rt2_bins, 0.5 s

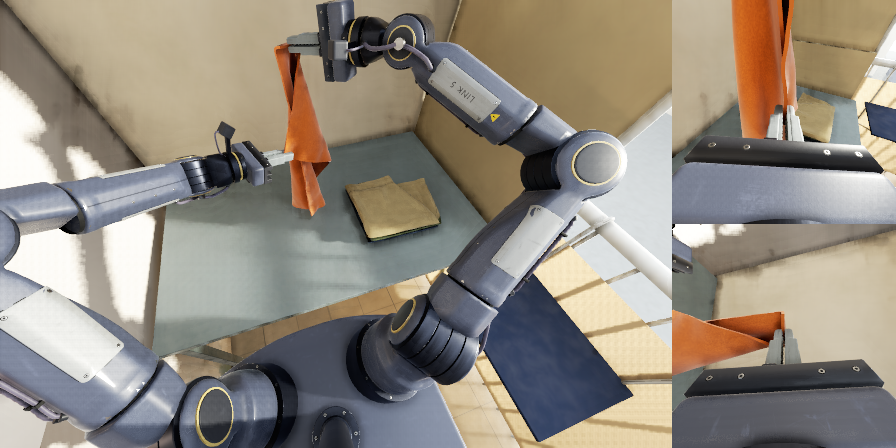R 593 -119 1347, 71 68 -18, 20 5 98, 3. L 553 -57 1125, 34 -90 -26, -94 -35 -3, 4. Base. Camera 41 -23 1541, 54 -17 -83, -31 -95 0

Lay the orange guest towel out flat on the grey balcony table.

0 130 125 129 172 174 108 255 131 138 133 139 116 132 241 128 128 128
